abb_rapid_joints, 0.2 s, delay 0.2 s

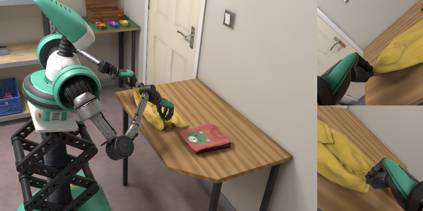R joints 35 36 -32 122 22 -86 37, 515 -142 829, 5 0 -100, 99 10 5, 0, tips 13 38 125, 21 51 126, 3 50 126, -13 47 121, -28 49 109. L joints 71 80 -87 136 7 -53 82, 489 223 828, 36 -1 -93, -93 9 -36, 0, tips 13 -45 123, 22 -52 126, 3 -45 123, -13 -47 122, -28 -49 110. Torso joints 191. Base. Camera -210 -1483 1799, 39 76 -51, 90 -43 5
T_ROB_R: MoveAbsJ [34.9,35.8,-31.6,122.0,22.3,-85.9,37.3], vmax, fine, tool0;
T_ROB_R: g_MoveTo 0.0;
T_ROB_R: Set_thumb [13.3,38.4,125.1];
T_ROB_R: Set_index [21.4,50.6,125.8];
T_ROB_R: Set_middle [3.3,50.1,125.7];
T_ROB_R: Set_ring [-12.6,47.1,121.4];
T_ROB_R: Set_little [-28.1,49.4,108.7];
T_ROB_L: MoveAbsJ [71.0,79.8,-86.7,135.6,6.6,-52.5,82.0], vmax, fine, tool0;
T_ROB_L: g_MoveTo 0.0;
T_ROB_L: Set_thumb [13.5,-45.2,123.4];
T_ROB_L: Set_index [22.0,-51.6,126.1];
T_ROB_L: Set_middle [3.3,-45.2,123.4];
T_ROB_L: Set_ring [-12.6,-46.8,121.9];
T_ROB_L: Set_little [-27.6,-48.6,109.5];
Set_torso [190.9];
Set_base [0.0,0.0,0.0];

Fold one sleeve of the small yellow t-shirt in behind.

T_ROB_R: MoveAbsJ [36.2,33.7,-33.0,115.1,22.8,-83.5,35.3], vmax, fine, tool0;
T_ROB_R: Set_thumb [21.6,84.3,97.7];
T_ROB_R: Set_index [18.2,23.2,111.5];
T_ROB_R: Set_middle [5.2,36.5,118.1];
T_ROB_R: Set_little [-27.9,49.3,108.7];
T_ROB_L: MoveAbsJ [70.6,79.1,-87.0,134.8,8.0,-52.7,81.0], vmax, fine, tool0;
T_ROB_L: Set_thumb [21.4,-84.8,97.4];
T_ROB_L: Set_index [17.9,-23.6,112.0];
T_ROB_L: Set_middle [5.1,-36.5,118.8];
T_ROB_L: Set_little [-27.5,-48.6,109.5];
Set_base [0.1,0.0,0.0];
